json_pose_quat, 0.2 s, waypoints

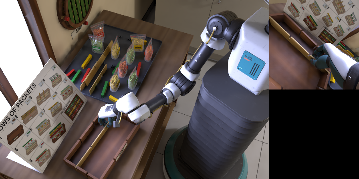R 505 -357 852, 4 7 -100, 47 -88 -5, 0, tips 18 43 123, 22 59 123, 5 55 120, -10 40 66, -22 39 60. Base. Camera 870 185 2044, -41 -41 -82, -71 70 0
{"arm": {"position": [0.505, -0.357, 0.852], "rotation": [0.031, -0.969, -0.242, -0.027], "gripper": 0.000, "thumb": [0.018, 0.043, 0.123], "index": [0.022, 0.059, 0.123], "middle": [0.005, 0.055, 0.120], "ring": [-0.010, 0.040, 0.066], "little": [-0.022, 0.039, 0.060]}, "base": [0.000, 0.000, 0.000]}

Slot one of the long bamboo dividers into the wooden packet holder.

{"arm": {"position": [0.505, -0.357, 0.851], "rotation": [0.032, -0.969, -0.242, -0.027], "thumb": [0.017, 0.044, 0.123], "index": [0.022, 0.058, 0.122], "middle": [0.004, 0.054, 0.120], "ring": [-0.010, 0.040, 0.067], "little": [-0.021, 0.039, 0.059]}}
